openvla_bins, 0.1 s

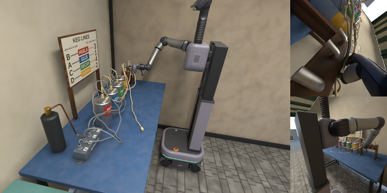R -169 -281 1534, -93 -17 34, -37 27 -89, 0, tips 2 40 99, 18 42 103, 7 44 104, -8 36 47. Base. Camera 726, 5 -87 -48

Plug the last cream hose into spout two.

128 128 128 128 128 128 0 128 128 128 128 128 128 128 128 128 128 128 128 128 128 128
